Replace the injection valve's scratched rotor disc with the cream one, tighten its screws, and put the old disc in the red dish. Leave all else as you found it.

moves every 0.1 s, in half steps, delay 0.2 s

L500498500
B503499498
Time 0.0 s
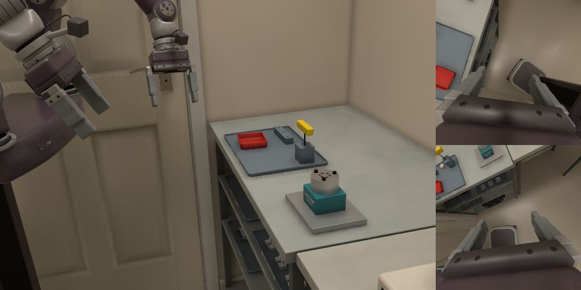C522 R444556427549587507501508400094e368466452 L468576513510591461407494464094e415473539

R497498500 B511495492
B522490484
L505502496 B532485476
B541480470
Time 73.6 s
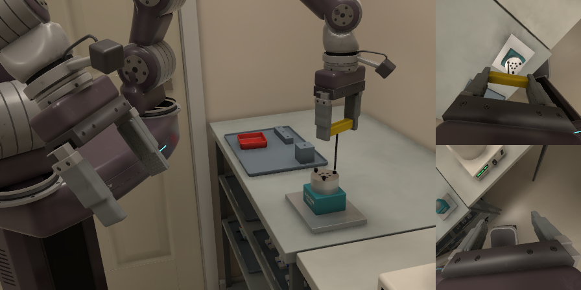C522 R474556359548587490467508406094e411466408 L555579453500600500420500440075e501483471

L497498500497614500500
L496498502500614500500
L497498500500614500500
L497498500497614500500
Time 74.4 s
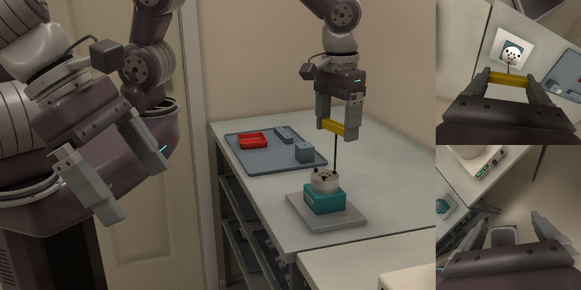C522 R474556359548587490467508406094e411466408 L555579453500600499457500590075e501483471

L498498503498614499500
L498498503497614500500
L499498502500614500500
L499498502500614500500
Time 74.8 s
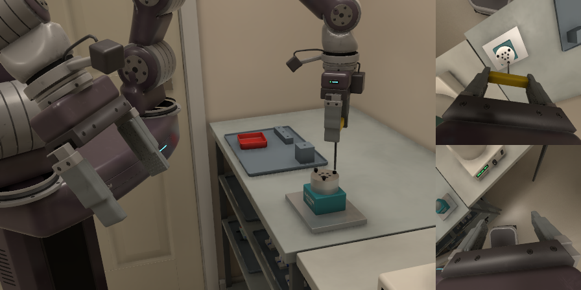C522 R474556359548587490467508406094e411466408 L555579453500600500553500585075e501483471

L499498502500616500500
L500498500498616499500
L500498500498614499500
L499498502500614500500
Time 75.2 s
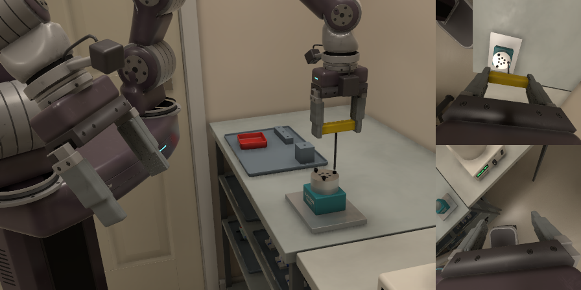C522 R474556359548587490467508406094e411466408 L555579454500600500599500512075e501483471

L499498502499614502500
L500498500497614500500
L500500500498606499500
L497502500498566499500
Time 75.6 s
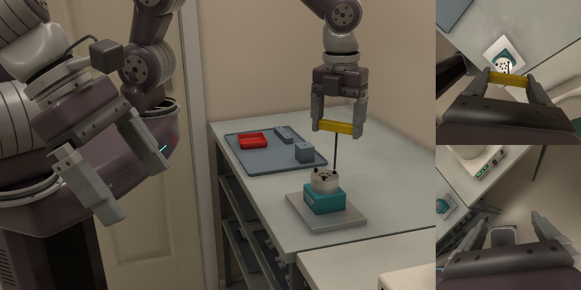C522 R474556359548587490467508406094e411466408 L555579454500600500572500431075e501483471

L497506500500522500500
L499508502500504500500
L500506500
hold
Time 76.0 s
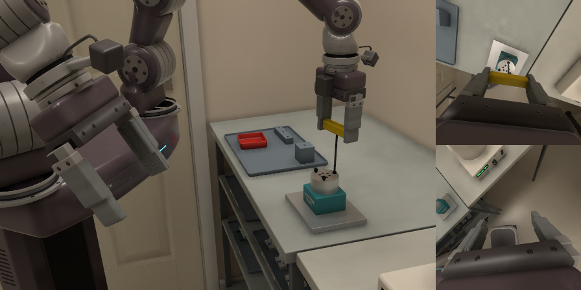C522 R474556359548587490467508406094e411466408 L555580454500600500539500408075e501483471

L497502500
hold
hold
L499502502500450500500
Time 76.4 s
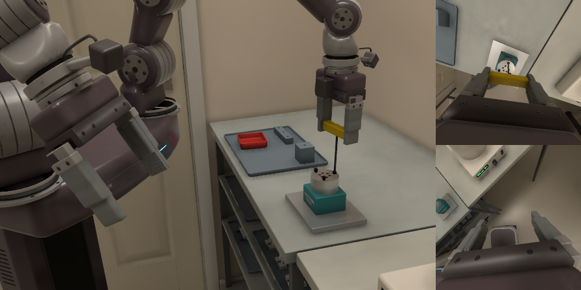C522 R474556359548587490467508406094e411466408 L555581454500600500539500408075e502484471

L497502500500402500500
L497502500502386501500
L497502500502384501500
L497502500500384500500
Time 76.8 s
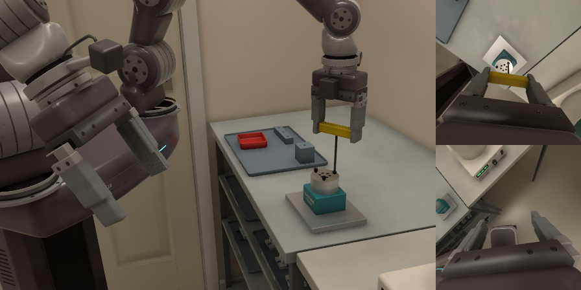C522 R474556359548587490467508406094e411466408 L555581454501600500577500436075e501484471

L497502500500384500500
L497502500500384500500
L498502499502382501500
L498502499502382501500
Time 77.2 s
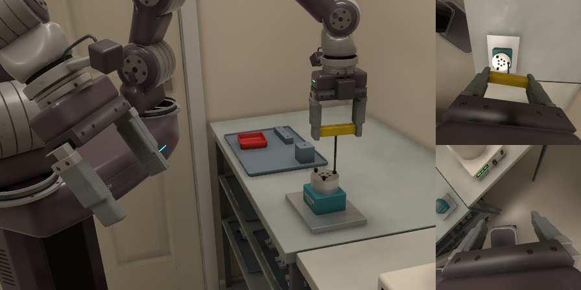C522 R474556359548587490467508406094e411466408 L555581454501600500598499519075e501483471

L498502499500384500500
L497502500500384500500
L498502499500384500500
L498502499500384500500
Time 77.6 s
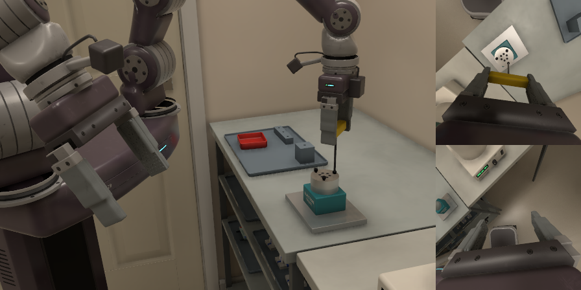C522 R474556359548587490467508406094e411466408 L555581453500600501547499588075e501484471

L498502499500384500500
L498502499500384500500
L498502499500384500500
L500502500500384500500
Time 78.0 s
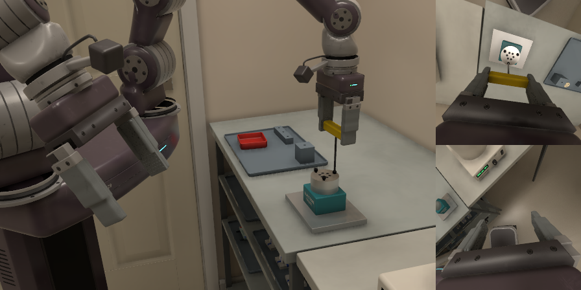C522 R474556359548587490467508406094e411466408 L555581453500600501471499596075e501484471

L500502500500384500500
L500502500500384500500
L500502500501384498500
L500502500501384498500
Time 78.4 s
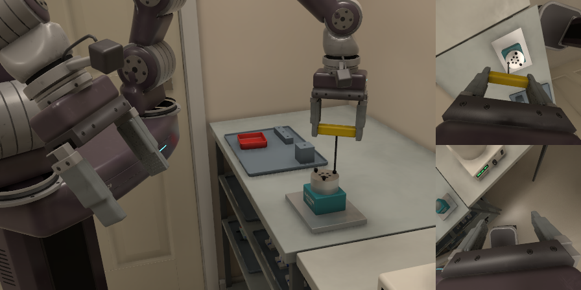C522 R474556359548587490467508406094e411466408 L555581453500600500404500528075e502484471

L500502500500384500500
L499502502500384500500
L499500502501392498500
L499494502501432498500
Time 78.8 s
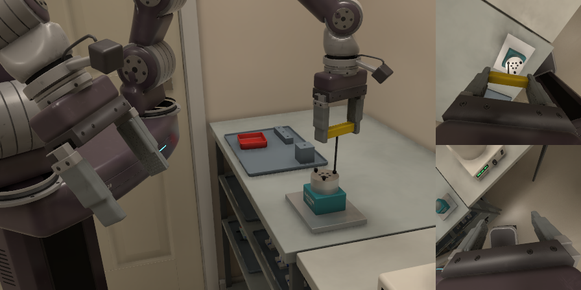C522 R474556359548587490467508406094e411466408 L555581453500600500418500443075e502484471

L500486500500484500500
L498486499500546500500
L497494500498594499500
L497498500497612500500
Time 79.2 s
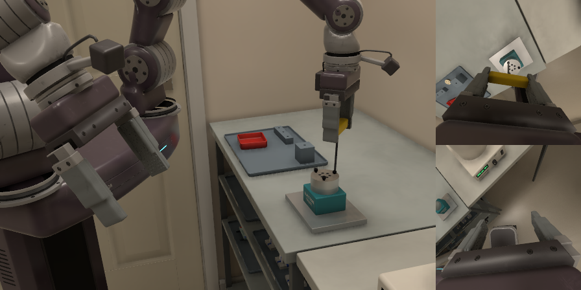C522 R474556359548587490467508406094e411466408 L555579453500600500441500419075e501483471

L498498499497612500500
L498498499498614499500
L497498500500616500500
L497498500500614500500
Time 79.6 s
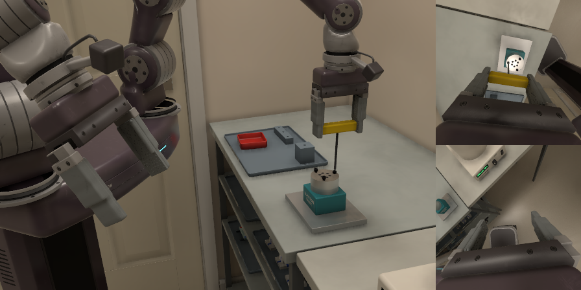C522 R474556359548587490467508406094e411466408 L555579453500600500402500480075e501483471

L497498500497614500500
L496498502499614502500
L496498502500614500500
L497498500498614499500e503494500
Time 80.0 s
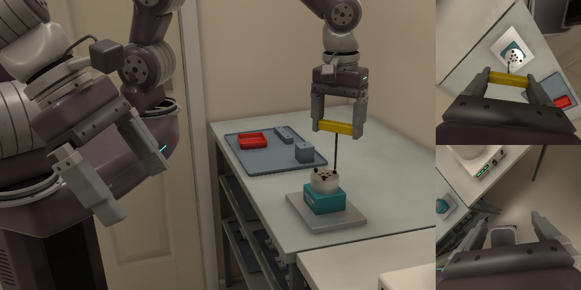C522 R474556359548587490467508406094e411466408 L555579453500600500423500563075e501483471

L499500502497614500500
L499500502500616500500
L498498503500616500500
L499496502500614500500
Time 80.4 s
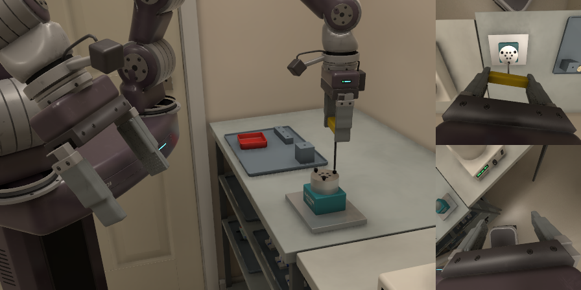C522 R474556359548587490467508406094e411465408 L555579453500600500511500599075e501482471

L499498502498614499500
L499498502498614499500
L500498503500616500500
L499498502500616500500
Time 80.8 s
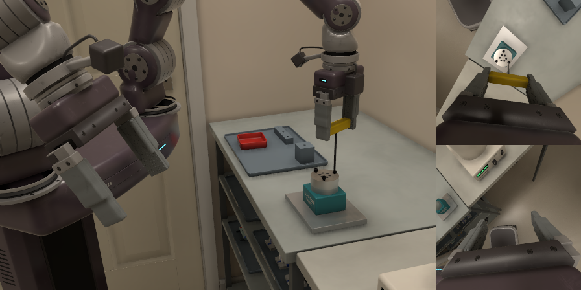C522 R474556359548587490467508406094e411465408 L555579454500600500584500554075e501482471

L500498500497614500500
L500498500497614500500
L500498500498614499500
L500498500498614499500
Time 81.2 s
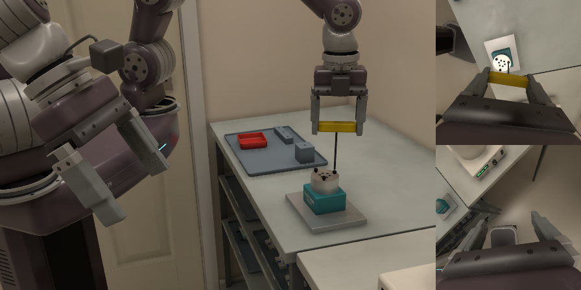C522 R474556359548587490467508406094e411465408 L555579454500600500595500468075e501482471

L499500502500606500500
L499502502500566500500
L498506499500522500500
L497508500500504500500
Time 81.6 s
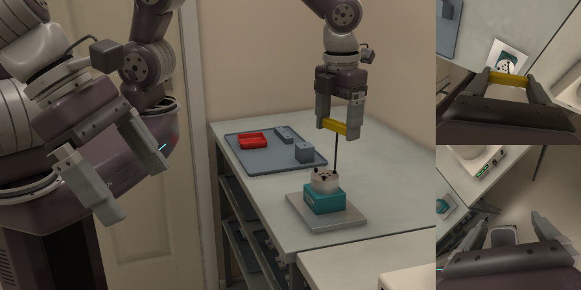C522 R474556359548587490467508406094e411465408 L555579454500600500543500410075e501482471

L499506502
L499502502
hold
hold
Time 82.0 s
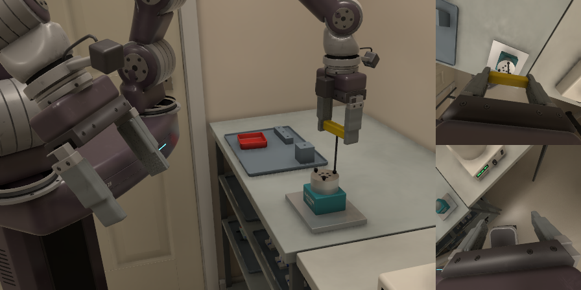C522 R474556359548587490467508406094e411465408 L555581454500600500539500408075e502483471

L497502500500450500500
L497500500501402498500
L497500500501386498500
L497500500500386500500
L499500502500386500500
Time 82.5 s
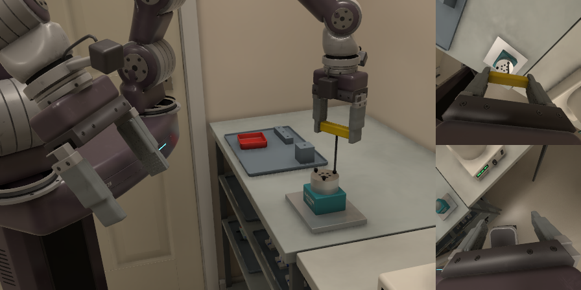C522 R474556359548587490467508406094e411465408 L555581454500600500570500428075e502483471

L497500500500384500500
L497500500502384501500
L498500499502386501500
L498500499500386500500
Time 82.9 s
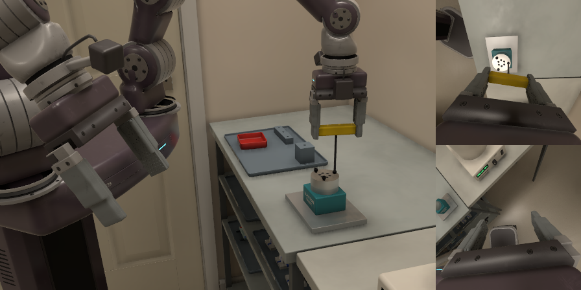C522 R474556359548587490467508406094e411465408 L555581454501600500600499509075e501483471

L497500500500386500500
L498500499500386500500
L498500499500386500500
L498500499500386500500
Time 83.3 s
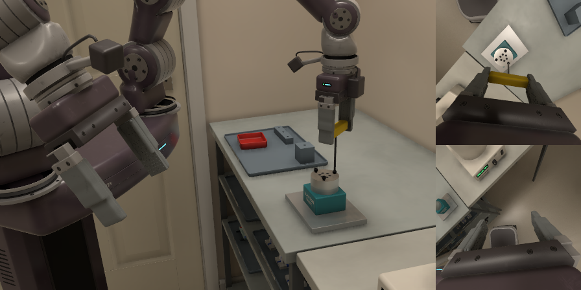C522 R474556359548587490467508406094e411465408 L555581453500600501565499576075e501483471

L498500499500384500500
L500500500500384500500
L500500500500386500500
L500500500500386500500
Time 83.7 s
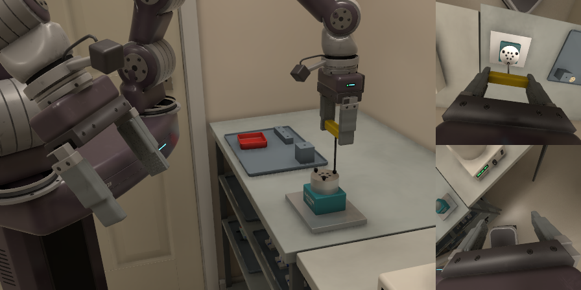C522 R474556359548587490467508406094e411465408 L555581453500600501471500596075e502483471

L500500500500384500500
L500500500500386500500
L500500500501386498500
L500500500501386498500
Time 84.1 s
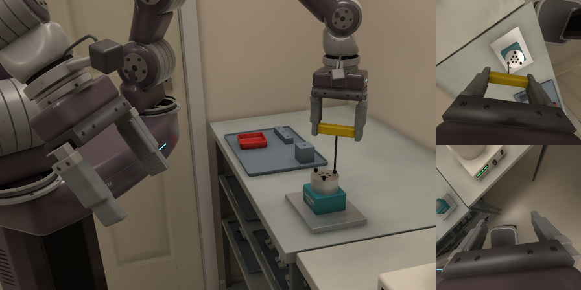C522 R474556359548587490467508406094e411465408 L555581453500600500407500537075e502483471

L500500500501386498500
L499500502500384500500
L499500502500392500500
L500494500500434500500
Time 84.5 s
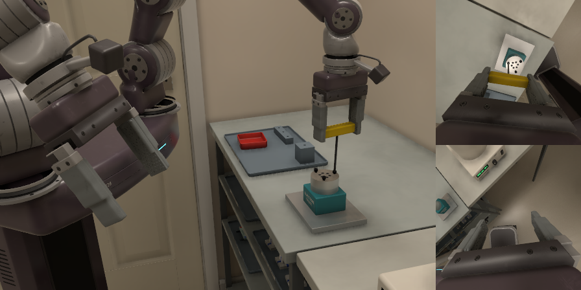C522 R474556359548587490467508406094e411465408 L555581453500600500412500452075e502483471

L498486499500488500500
L498486499500546500500
L497494500498594499500
L498498499498612499500
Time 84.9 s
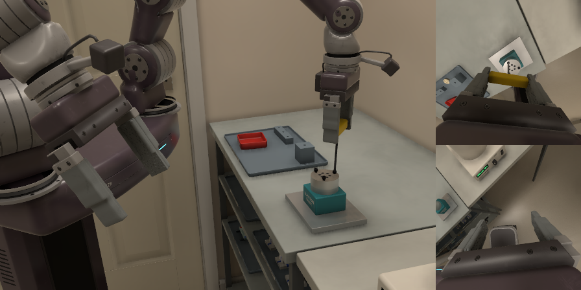C522 R474556359548587490467508406094e411465408 L555579453500600500445500416075e502483471

L498498499498614499500
L497498500497614500500
L497498500499614502500
L497498500500614500500
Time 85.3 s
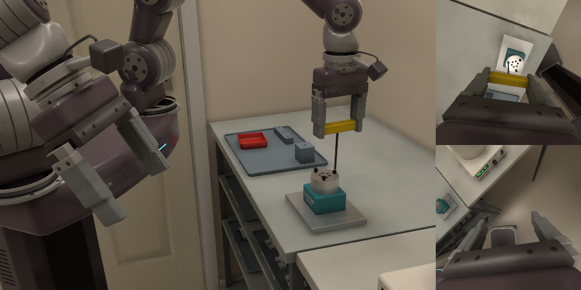C522 R474556359548587490467508406094e411465408 L555579453500600500402500480075e501482471

L497498500498614499500
L496498502497614500500
L498498503500614500500
L499498502500614500500
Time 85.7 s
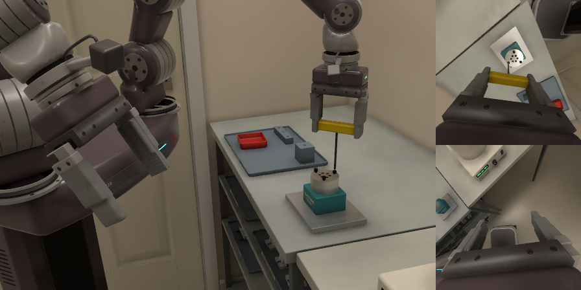C522 R474556359548587490467508406094e411465408 L555579453500600500423500563075e501482471

L497498500499616502500
L499498502497616500500
L499498502498614499500
L498498503498614499500
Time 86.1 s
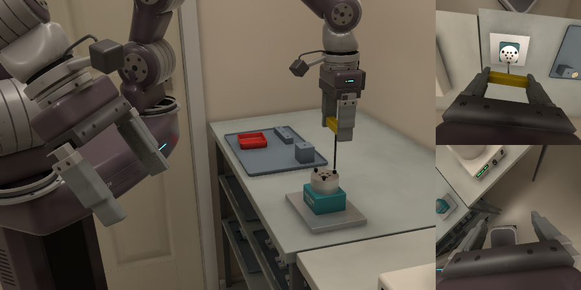C522 R474556359548587490467508406094e411465408 L555579453499600500501500600075e501482471

L498498503500614500500
L499498502500614500500
L500498500498614499500
L500498500498614499500
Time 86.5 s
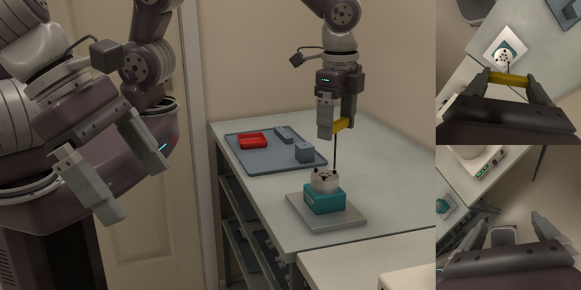C522 R474556359548587490467508406094e411465408 L555579454500600500578500563075e501482471

L499498502498616499500
L499498502500616500500
L500498500500614500500
L500498500497614500500
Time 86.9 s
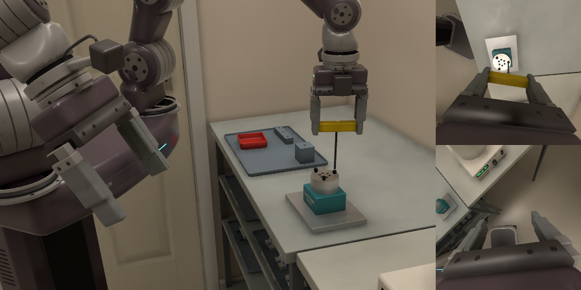C522 R474556359548587490467508406094e411465408 L555579454500600500598500479075e501482471

L500500500497608500500
L500502500498566499500
L499506502501522498500
L497508500
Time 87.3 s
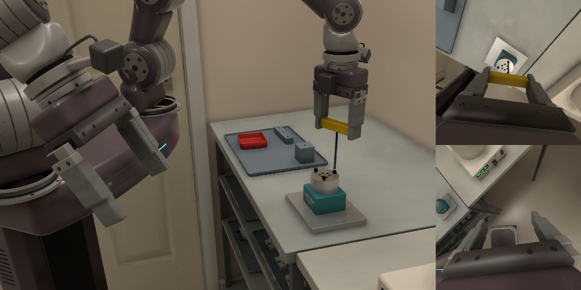C522 R474556359548587490467508406094e411465408 L555579454500600500548500412075e501482471

L497506500500500500500
hold
hold
L499502502500450500500
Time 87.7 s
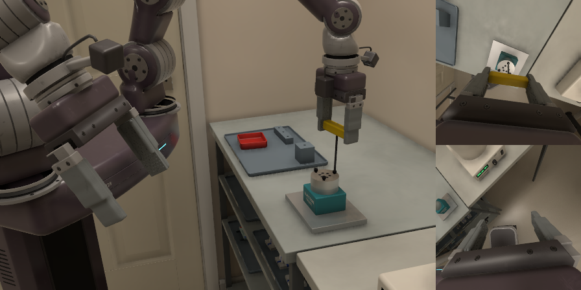C522 R474556359548587490467508406094e411465408 L555581454500600500539500408075e502483471

L497500500500402500500
L497500500500386500500
L497500500502384501500
L497500500502384501500
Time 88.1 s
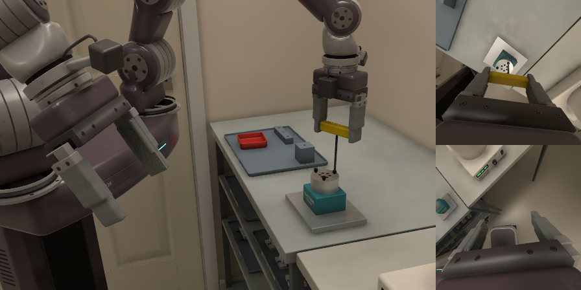C522 R474556359548587490467508406094e411465408 L555581454500600500569500428075e502483471

L497500500500386500500
L497500500500386500500
L498500499500384500500
L498500499502386501500
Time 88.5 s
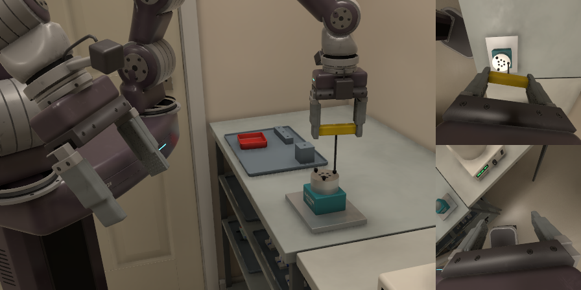C522 R474556359548587490467508406094e411465408 L555581454501600500600499509075e501483471

L498500499500386500500
L498500499500384500500
L498500499500384500500
L498500499500386500500
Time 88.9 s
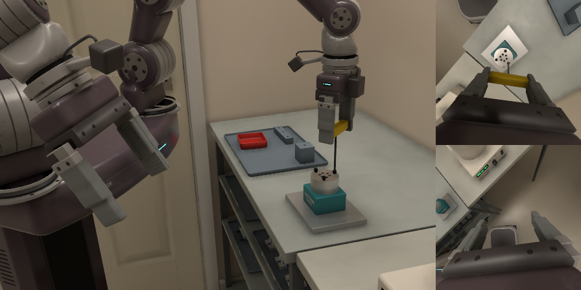C522 R474556359548587490467508406094e411465408 L555581453500600501556499583075e501483471

L498500499500386500500
L500500500500386500500
L500500500500386500500
L500500500500386500500
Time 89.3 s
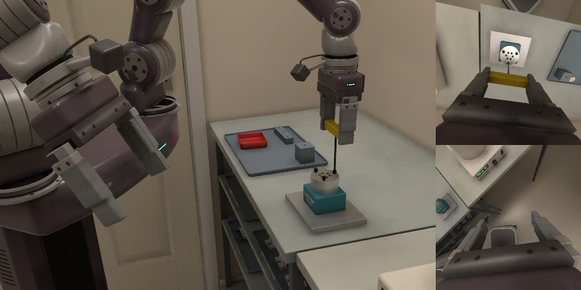C522 R474556359548587490467508406094e411465408 L555581453500600501471500596075e501483471

L500500500500384500500
L500500500500384500500
L500500500501386498500
L500500500501386498500
